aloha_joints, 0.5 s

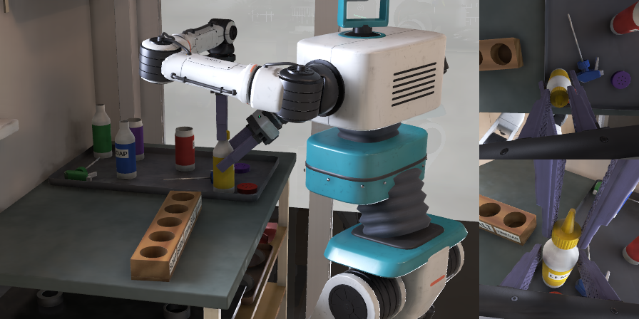R joints 63 32 -85 123 33 -55 45, 441 67 91, 47 61 -64, 80 -61 0, 65. L joints 98 23 -89 97 98 -94 115, 439 62 166, -1 1 -100, 66 -75 -1, 31. Torso joints 338. Base. Camera -858 1357 701, 66 -69 -31, -72 -69 0
[1.717, 0.398, -1.556, 1.690, 1.716, -1.634, 2.014, 0.24, 1.104, 0.566, -1.477, 2.144, 0.572, -0.957, 0.792, 0.51, 0.338, 0.000, 0.000, 0.000]

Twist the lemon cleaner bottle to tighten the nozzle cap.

[1.736, 0.401, -1.584, 1.691, 1.734, -1.609, 2.651, 0.14, 1.103, 0.566, -1.478, 2.144, 0.571, -0.956, 0.792, 0.32, 0.339, 0.000, 0.000, 0.000]
